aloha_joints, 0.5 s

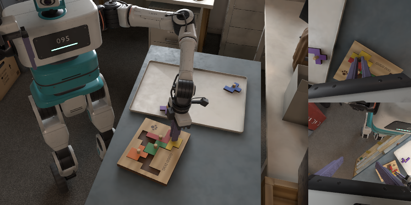R joints 160 41 -116 101 -36 106 -125, 312 -203 405, 0 0 -100, 0 100 0, 128. L joints 100 43 -113 81 -75 73 110, 529 269 39, -2 -8 -100, 97 -24 0, 12. Torso joints 374. Base. Camera 1134 -173 1023, -59 34 -73, 48 87 2
[1.746, 0.757, -1.981, 1.420, -1.315, 1.282, 1.922, 0.10, 2.799, 0.716, -2.016, 1.760, -0.633, 1.845, -2.175, 1.00, 0.374, 0.000, 0.000, 0.000]

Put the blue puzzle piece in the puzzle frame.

[1.752, 0.759, -1.978, 1.420, -1.313, 1.289, 1.921, 0.18, 2.799, 0.716, -2.016, 1.760, -0.633, 1.845, -2.175, 1.00, 0.374, 0.000, 0.000, 0.000]
